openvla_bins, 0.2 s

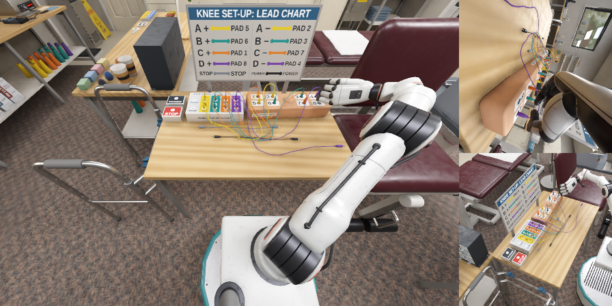R 472 -294 822, -18 -45 87, -98 19 -11, 3, tips 24 49 155, 25 85 157, 9 62 104, -14 58 93, -31 56 83. Base. Head 0 54. Camera 625, 0 -58 -81

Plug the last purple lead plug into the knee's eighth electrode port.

129 139 119 111 135 106 5 128 128 128 128 128 128 128 128 128 128 127 128 129 127 129 128 128 128 128 128
